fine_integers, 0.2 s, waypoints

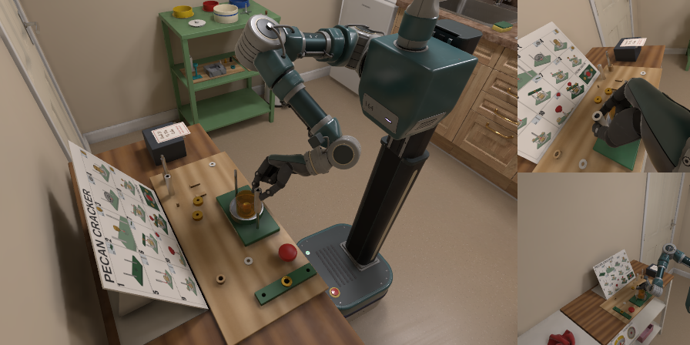R 488 62 168, 76 18 -63, 22 -97 -2, 6, tips 16 31 124, 16 59 125, 6 44 65, -10 42 57, -22 41 52. Base. Camera 728 528 746, -32 -64 -70, -90 44 2
48815,6171,16761,-27200,-2956,-13007,560,1627,3129,12395,1593,5944,12517,619,4435,6463,-1041,4186,5738,-2170,4085,5215,0,0,0

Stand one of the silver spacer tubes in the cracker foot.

48832,6145,13626,-27182,-2964,-13035,0,1527,3829,12195,1681,5300,12322,610,4427,6516,-1060,4208,5711,-2121,4043,5242,-7,-4,1
